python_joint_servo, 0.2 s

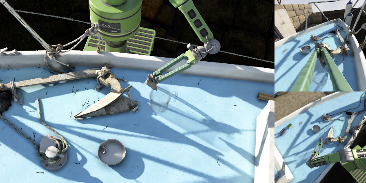R joints -58 61 62 -54 94 130, 611 382 292, 49 -74 -45, -83 -55 1, 4. Torso joints 112. Camera 1634 431 1747, -53 -8 -85, -22 97 5
arm.servo_j([-1.016, 1.069, 1.078, -0.947, 1.637, 2.265])
arm.gripper.move(0.004)
torso.move(0.112)

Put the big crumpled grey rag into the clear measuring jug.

arm.servo_j([-1.031, 1.145, 0.965, -1.004, 1.674, 2.228])
arm.gripper.move(0.000)
